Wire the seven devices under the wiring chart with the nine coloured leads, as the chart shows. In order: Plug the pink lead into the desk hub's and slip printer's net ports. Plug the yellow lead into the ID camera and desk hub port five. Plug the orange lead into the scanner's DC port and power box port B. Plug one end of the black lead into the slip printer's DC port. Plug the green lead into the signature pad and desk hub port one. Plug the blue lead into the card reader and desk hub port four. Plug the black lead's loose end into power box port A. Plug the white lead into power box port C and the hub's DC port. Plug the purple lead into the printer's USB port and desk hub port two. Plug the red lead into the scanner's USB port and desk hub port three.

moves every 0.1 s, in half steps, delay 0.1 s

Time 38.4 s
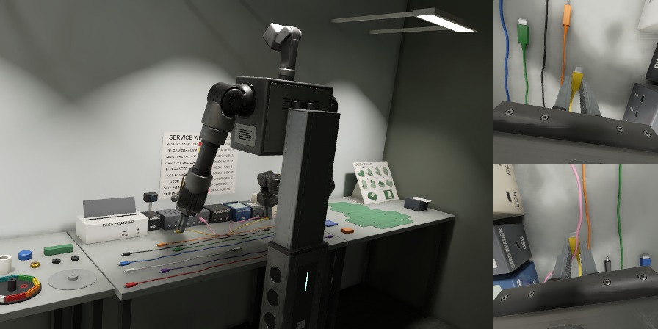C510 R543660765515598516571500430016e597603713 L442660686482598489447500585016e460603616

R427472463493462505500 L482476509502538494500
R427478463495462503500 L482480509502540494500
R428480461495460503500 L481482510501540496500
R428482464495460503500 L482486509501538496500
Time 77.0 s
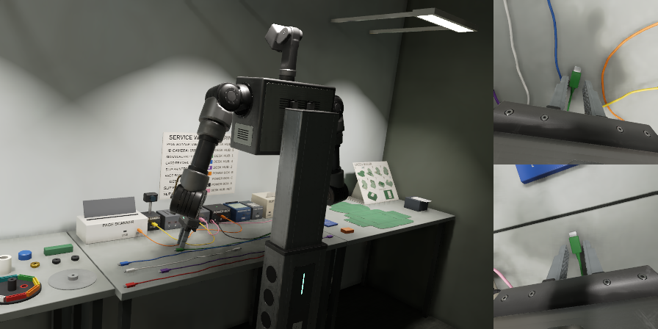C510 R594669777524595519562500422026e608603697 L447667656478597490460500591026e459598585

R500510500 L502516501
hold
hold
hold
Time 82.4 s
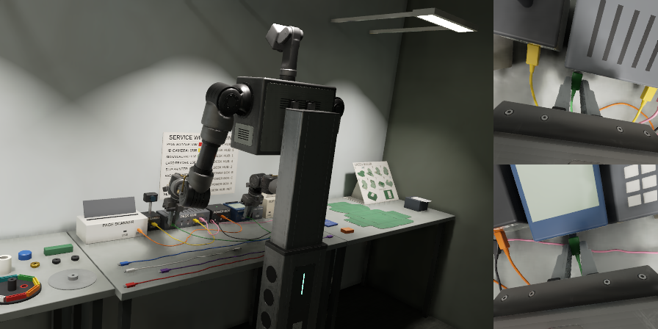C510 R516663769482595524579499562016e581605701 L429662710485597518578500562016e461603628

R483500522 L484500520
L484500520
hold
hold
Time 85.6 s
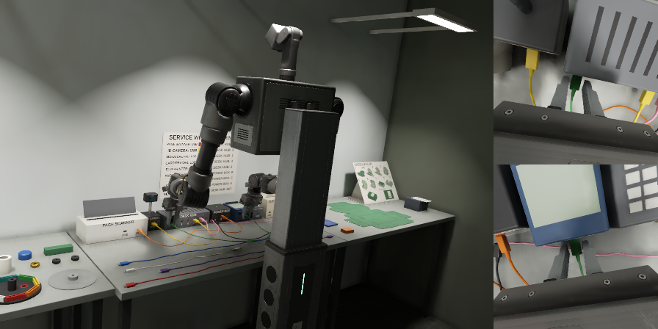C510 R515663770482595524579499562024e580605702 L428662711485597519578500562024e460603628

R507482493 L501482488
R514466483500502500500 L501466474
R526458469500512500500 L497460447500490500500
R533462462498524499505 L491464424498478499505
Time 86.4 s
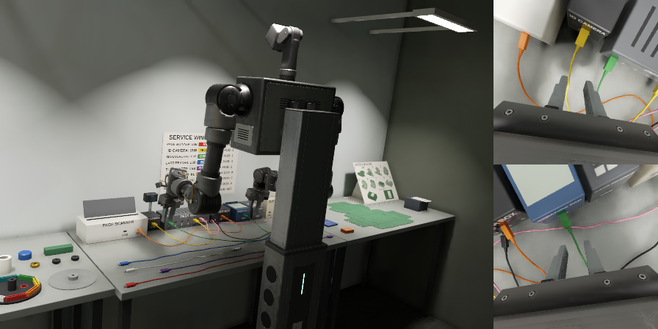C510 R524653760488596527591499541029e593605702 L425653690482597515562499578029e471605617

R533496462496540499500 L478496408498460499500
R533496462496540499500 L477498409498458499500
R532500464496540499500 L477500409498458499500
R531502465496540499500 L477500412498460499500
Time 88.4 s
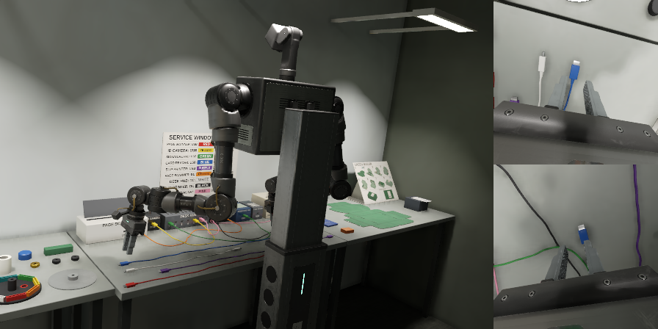C510 R552660728514599511562500422029e616599712 L404660612486598489438500578029e488604603

R500500500
hold
hold
R501502498503498495497 L497500501497502505497
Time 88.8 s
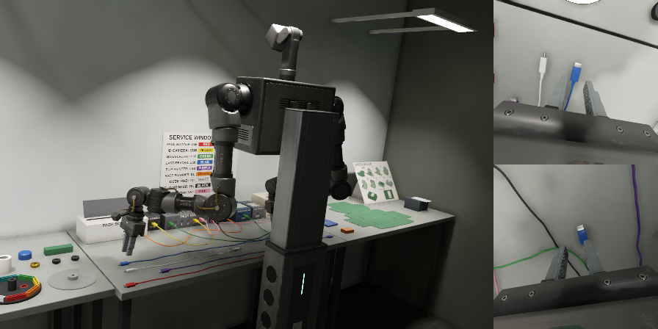C510 R552661728514598511562500421029e616599711 L404661612486598489437500577029e487604603

R503504495507494490500 L497504501492502509500
R509512494512492486500 L498514499488502514500
R512520489512492486500 L499524497487502515500e474474403
R514532490509494490500 L499534497492502512500e475480433
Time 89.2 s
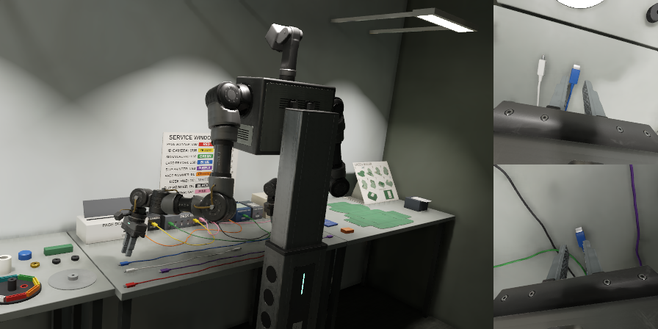C510 R553663727520596517565500424026e615597718 L403663612479596483438500578026e486602593

R510540492 L499540497e485490473
R504536493 L500534500e496500502
R504526498498500499500 L500524500e498502506
L499512502e501502506
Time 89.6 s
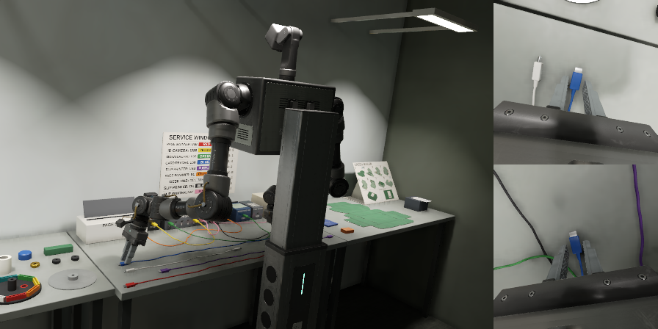C510 R555670726523595520566500425026e613598718 L403670611476595481438500578026e482600584

R500504500 Le501502503
L500500500
R500500500502500501474 L500500500500500500474
hold
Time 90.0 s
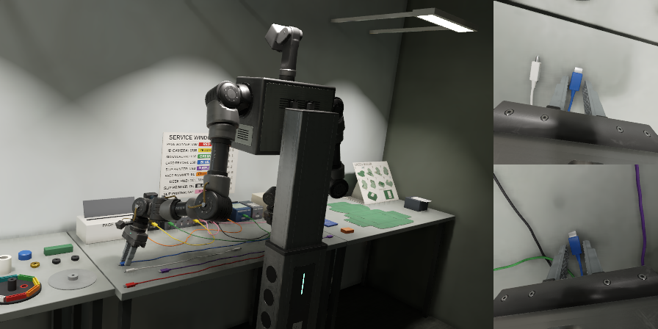C510 R555671726523595520566499425026e613599716 L403671611476595481438500579026e482600584

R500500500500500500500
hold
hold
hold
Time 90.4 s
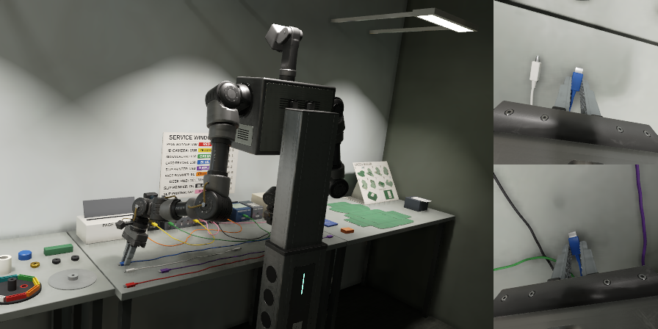C510 R555671726523595520566500425016e613599716 L403671611476595481438500579016e482600584

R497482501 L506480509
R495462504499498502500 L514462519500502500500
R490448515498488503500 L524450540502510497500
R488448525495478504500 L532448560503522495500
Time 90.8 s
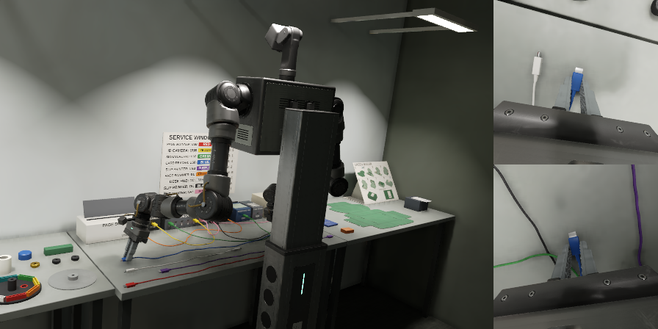C510 R554667726523595521567500425016e613597719 L404667613475595481438500579016e482599583

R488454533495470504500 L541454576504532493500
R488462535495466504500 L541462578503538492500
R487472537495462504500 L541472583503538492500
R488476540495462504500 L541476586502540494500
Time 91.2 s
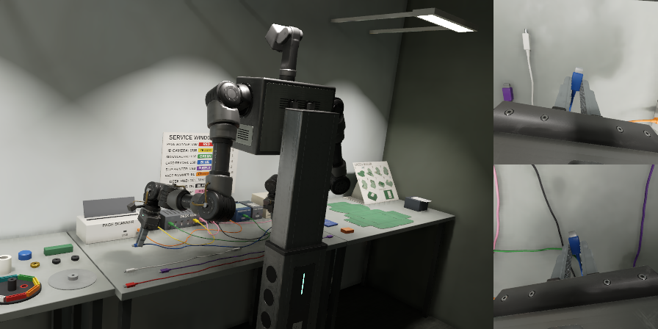C510 R551657733515597521582500442016e616595723 L412657629477597489458500591016e484600584

R488482540496462502500 L541482586502540494500
R489484541496462502500 L540484587503540495500
R489486541497462501500 L540486587502540497500
R491488542499462502500 L540488587499542497500
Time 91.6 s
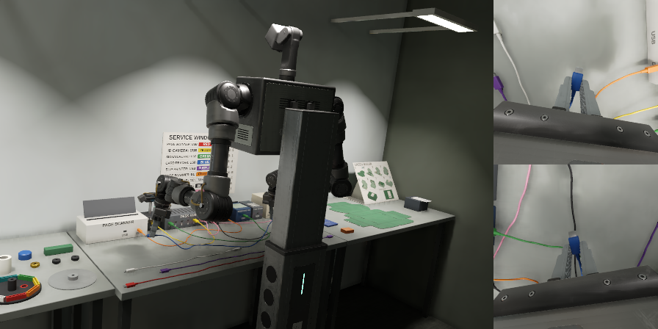C510 R549653741508598520594500466016e618597717 L421653646478597497485500599016e482601587

R490492544500462500500 L540490587499540497500
R488494543500462500500 L540494587501540496500
R487494544500462500500 L540496587501540498500
R490496544500460500500 L541496590501540498500
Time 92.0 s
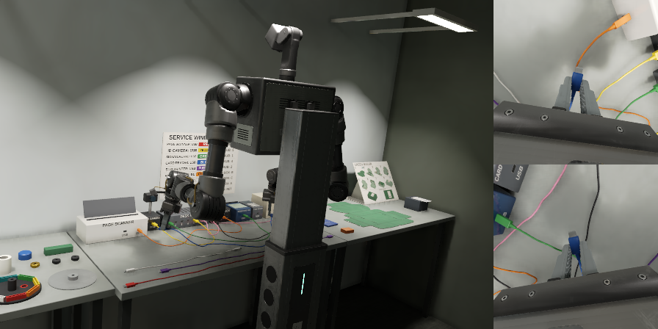C510 R547651749501598521600500492016e615600708 L429651664479598502514500599016e476602593

R490498544503462499500 L539498589502542501500
R489500545503462499500 L541500590502542501500
R489502545504462501500 L539502589502540501500
R488504547504462501500 L539504592502540501500
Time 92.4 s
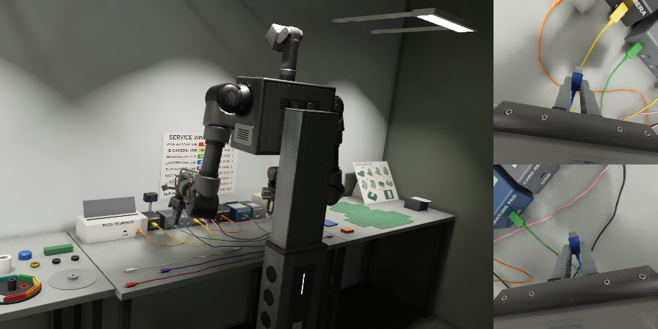C510 R545651758496598521598500519016e606604699 L437651682479597509541501591016e471604602

R488508547506462499500 L540508595503540502500
R488510550506462502500 L538510593504540505500
R488514550506462502500 L539516596505540503500
R486518549508464503500 L536520597507538504500
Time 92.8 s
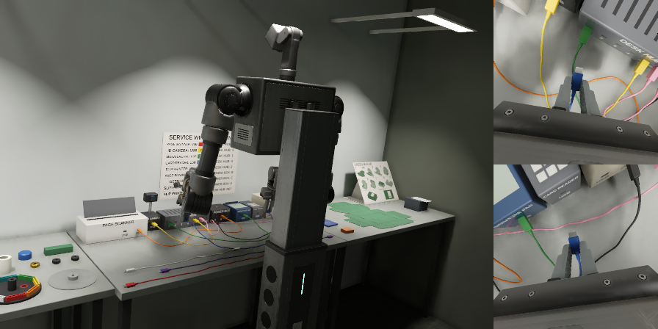C510 R542653768489597522590500544016e592606692 L445653701480597516565501576016e465604614

R485526555509470504500 L534528596507532504500
R483536554507476504500 L528534587507522504500
R484540542505486503500 L517538564505510503500
R487536527 L506536541
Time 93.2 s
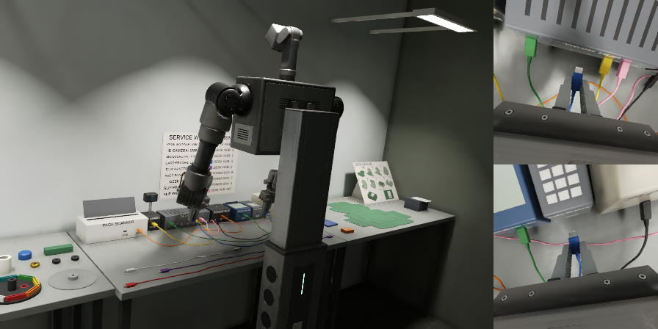C510 R539659779482596523579500561016e576605692 L451659719481595523579501562016e458602628

R495522511 L500522517503500499500
hold
hold
R500498500
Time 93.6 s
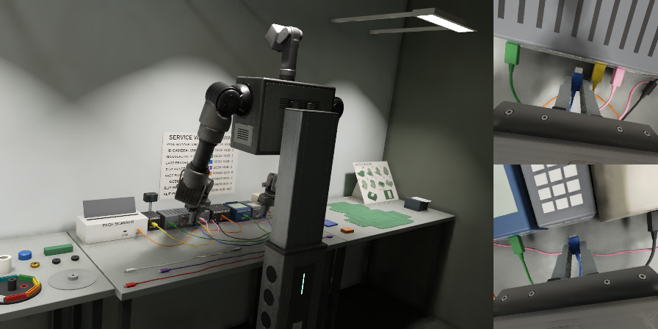C510 R538663781481595524578500562016e573604694 L451663723481595524579500562016e456601633

hold
hold
hold
R494498506502500501500 L494500506
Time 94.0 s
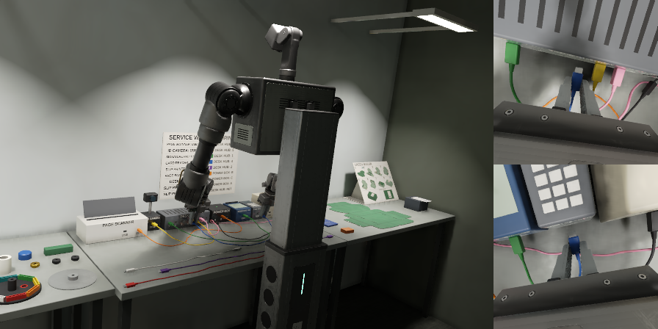C510 R538663781481595524579500562016e573604694 L451663723481595524579500562016e456601633

R491498510 L491500510
R489500512 L489500512
R492500512 L493500510
R493500510 L493500510
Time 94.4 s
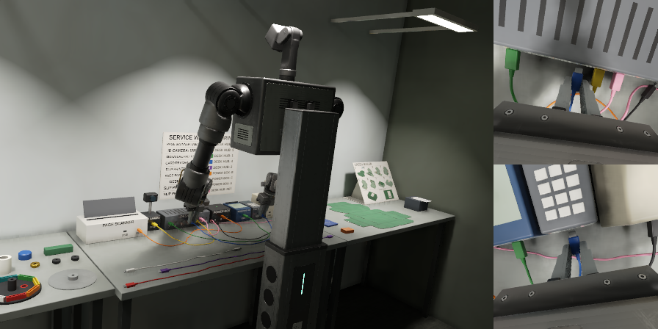C510 R536663783481595525579500562016e572604696 L450663724481595524579500562016e456601634

R493500510 L492498512
R488498514 L489498512e490494515
R486498517 L486500517
R484498520 L484500520
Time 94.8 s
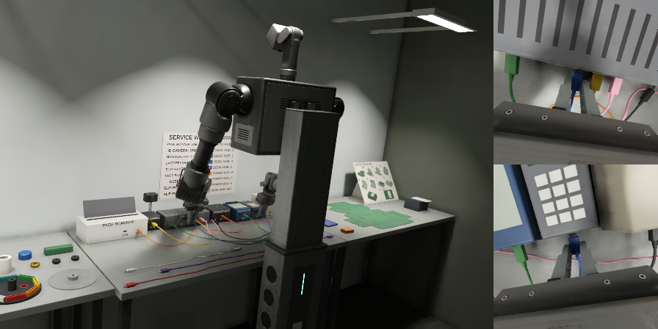C510 R535663784482595524579500562016e572604698 L449663726481595524579500561016e455600636

R482498524 L483500522
R483500522503500502500
hold
L490500515
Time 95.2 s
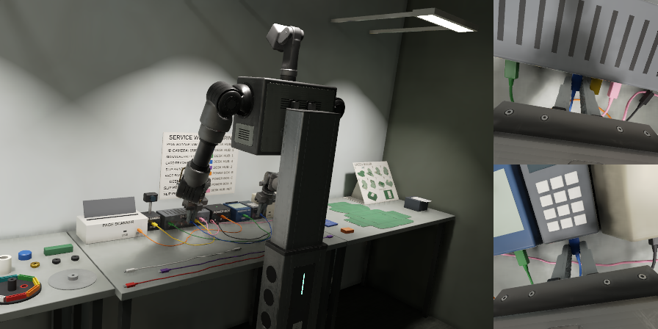C510 R534663785482596523579500562016e571603701 L448663727482596523579500561016e455600639

hold
hold
R496500507 L496500507
R501500498 L501500498
L502500497
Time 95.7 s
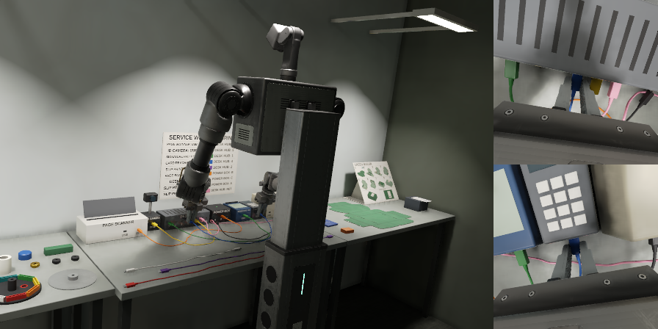C510 R534663785482596523579500562016e571604701 L448663727481595523579500562016e455600638

R501498498
hold
hold
R500498500502500501510 L500500500500500500510
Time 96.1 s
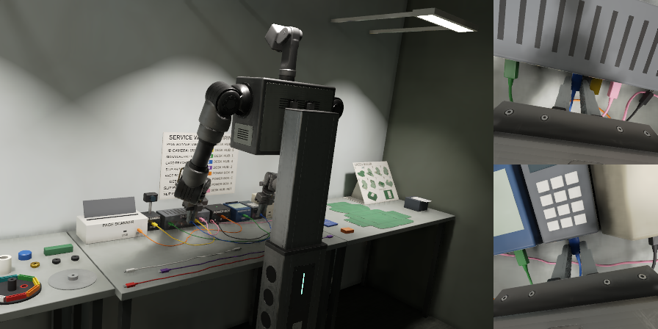C510 R534663785481595524579500562016e571604699 L448663727481595525579500562016e454600637

R499500502502500501508 L500500500500500500508
hold
hold
L499498502
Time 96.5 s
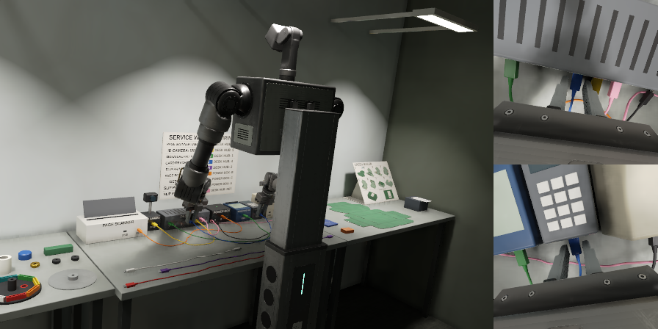C510 R534663785481595525579500562024e571604699 L448663727481595525579500562024e454600637

hold
hold
L500500500
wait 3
Re519502508
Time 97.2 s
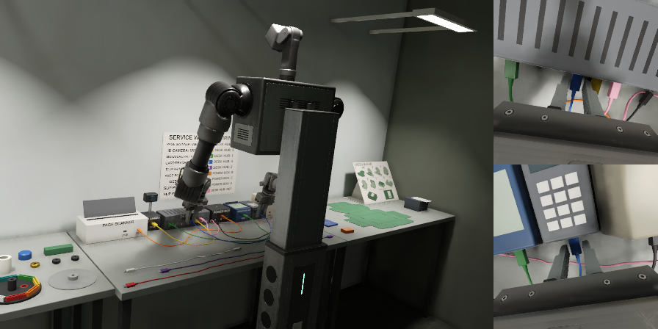C510 R534663785481595525579500562024e571604699 L448663727481595524579500562024e454600637

Re534504514
Re543504519
R500498500e539502521
Re538500523
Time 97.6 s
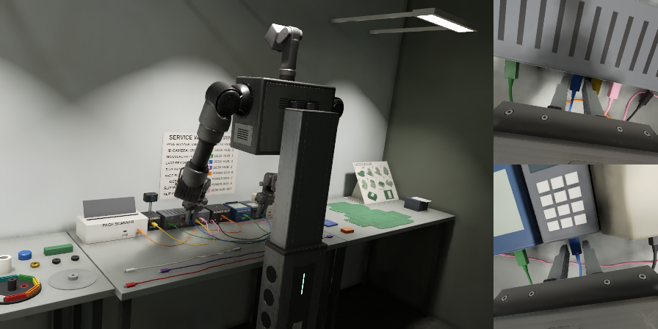C510 R534663785481595525579499562024e577604701 L448663727481595525579500562024e454600637

R498492492e528500512 L500492493
R501478481e513502492 L501478481
R497466462499504502500 L496466459503496502500
R490462436497512501500 L490464433506490506500
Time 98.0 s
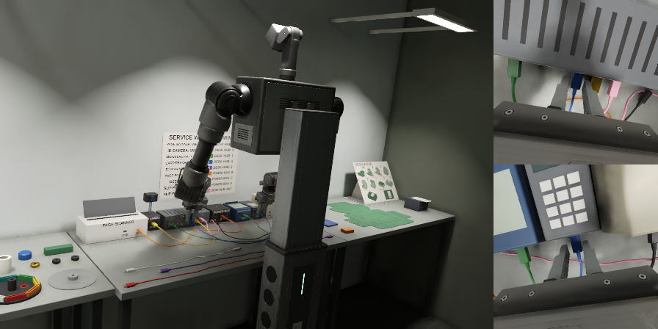C510 R535661784481595525579499562024e583605703 L448661726481595525579500562024e455600635

R484466417498522499500 L481468410509480508500
R477474405498530499500 L477476398509472508500
R476482399497534498500 L475484391507464507500
R475488398496536499500 L473488390506462509500
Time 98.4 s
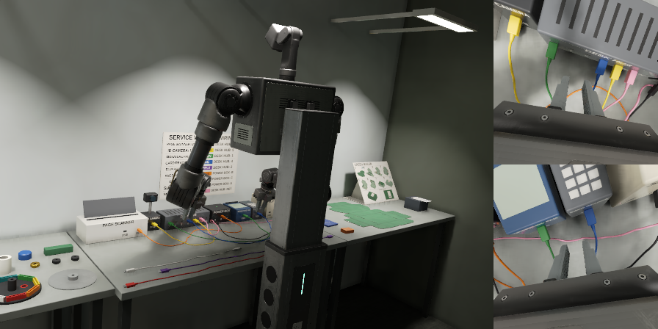C510 R532654769485595527586500550024e591605696 L445654710473593527571500571024e449600618

R473494400496538499500 L472492392504462508500
R472498402496538499500 L467496391503462507500
R474498403496538499500 L470498391504462505500
R473498404496536499500e482490555 L470500391501462506500
